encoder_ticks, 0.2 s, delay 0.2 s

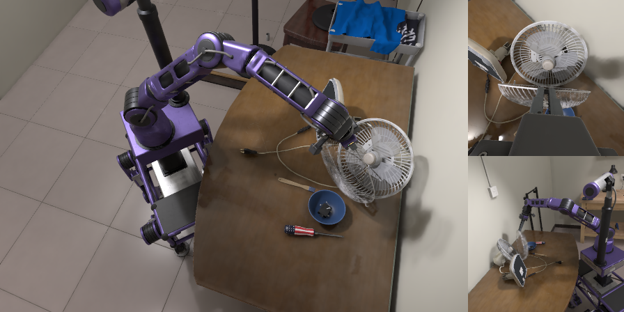R joints -70 49 -54 66 66 71 -73, 467 528 300, 3 50 -87, 100 -4 1, 7. Torso joints 76. Camera 771 60 1108, -47 15 -87, 43 90 -8
1247,2600,1429,2803,2804,2858,1220,7,76

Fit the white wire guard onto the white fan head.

1267,2632,1474,2754,2905,2797,1208,0,77
